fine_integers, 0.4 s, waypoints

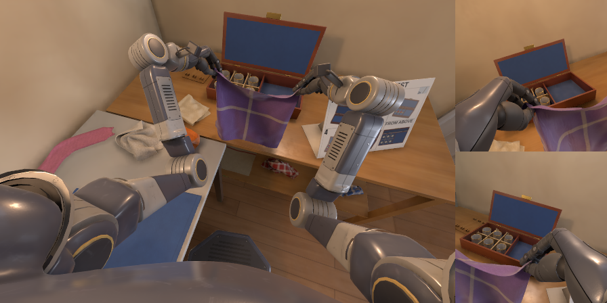R 581 -140 1100, 30 43 -85, 95 -14 27, 0, tips 15 43 125, 27 48 125, 7 50 126, -10 43 56, -22 42 51. L 617 132 1099, 18 -46 -87, -95 13 -27, 0, tips 15 -55 119, 26 -56 126, 4 -46 121, -10 -43 56, -22 -41 51. Base. Head 9 59. Camera 102 11 1477, 51 8 -86, 16 -99 0
58072,-14008,109951,-21399,-19838,-8073,0,1484,4319,12464,2685,4818,12507,696,5008,12573,-1004,4254,5602,-2179,4184,5062,61724,13199,109905,18266,-22421,7332,0,1491,-5514,11853,2598,-5607,12556,363,-4642,12108,-1012,-4311,5585,-2173,-4148,5128,0,0,0,1572,10243

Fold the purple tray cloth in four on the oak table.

59091,-14179,108351,-21392,-19812,-7927,16,1820,7265,10994,1920,3526,11911,483,3527,11673,-1016,4276,5581,-2141,4185,5055,62434,13168,108288,18260,-22356,7254,0,1853,-6867,11069,2084,-4053,11840,482,-4153,11828,-1064,-4272,5614,-2130,-4146,5137,0,-16,0,1569,10242
